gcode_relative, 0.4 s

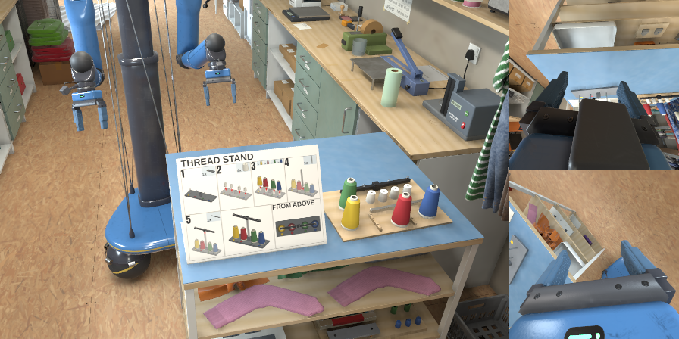R 429 -245 1033, 41 -2 -91, -58 -78 -24, 94. L 369 246 1033, 42 -3 -91, 31 94 11, 94. Base. Camera 2036 -225 1836, -79 29 -54, 34 94 2

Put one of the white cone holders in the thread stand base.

M100 (base) -4.6 18.2 -1.4
